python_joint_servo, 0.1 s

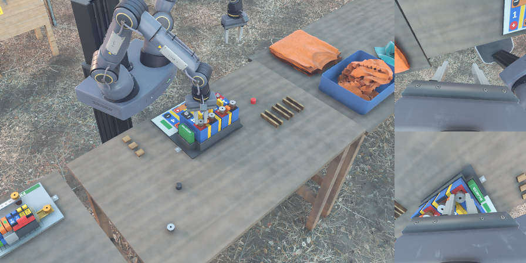R joints -27 36 -23 99 -9 50 63, 473 -160 152, 0 0 -100, -77 -64 0, 24. L joints 36 8 26 111 -27 61 -37, 371 330 217, 0 0 -100, -63 -77 0, 58. Torso joints 585. Base. Camera 992 -1107 1213, -34 60 -72, 87 49 0
right.servo_j([-0.464, 0.620, -0.406, 1.729, -0.154, 0.877, 1.098])
right.gripper.move(0.024)
left.servo_j([0.628, 0.134, 0.454, 1.937, -0.466, 1.066, -0.643])
left.gripper.move(0.058)
torso.move(0.585)
base.move(0.000, 0.000, 0.000)

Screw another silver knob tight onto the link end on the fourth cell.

right.servo_j([-0.551, 0.643, -0.531, 1.732, -0.055, 0.864, 1.505])
right.gripper.move(0.000)
